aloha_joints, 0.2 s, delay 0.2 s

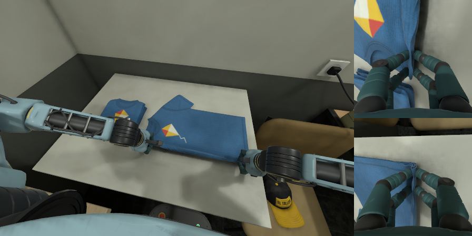R joints 96 68 -125 141 -133 67 84, 366 -215 827, 34 0 -94, -94 0 -34, 0, tips 18 -7 132, 19 10 131, -19 8 132, -19 -8 132. L joints 97 64 -125 140 47 -67 88, 368 198 827, 35 0 -94, -94 0 -35, 0, tips 19 6 131, 19 -10 132, -19 -12 132, -19 4 132. Torso joints 661. Base. Head 11 52. Camera 127 15 1355, 61 12 -78, 20 -98 0
[1.691, 1.110, -2.182, 2.452, 0.824, -1.173, 1.532, 0.00, 0.019, 0.006, 0.131, 0.019, -0.010, 0.132, -0.019, -0.012, 0.132, -0.019, 0.004, 0.132, 1.683, 1.191, -2.182, 2.464, -2.328, 1.168, 1.469, 0.00, 0.018, -0.007, 0.132, 0.019, 0.010, 0.131, -0.019, 0.008, 0.132, -0.019, -0.008, 0.132, 0.661, 0.000, 0.000, 0.000, 0.199, 0.900]

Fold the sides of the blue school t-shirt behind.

[1.661, 1.120, -2.166, 2.460, 0.805, -1.181, 1.534, 0.00, 0.019, -0.023, 0.112, 0.019, 0.033, 0.098, -0.019, 0.031, 0.099, -0.019, -0.037, 0.095, 1.676, 1.196, -2.189, 2.471, -2.343, 1.168, 1.476, 0.00, 0.018, 0.023, 0.112, 0.019, -0.032, 0.100, -0.019, -0.033, 0.098, -0.019, 0.033, 0.098, 0.662, 0.000, 0.000, 0.000, 0.198, 0.899]
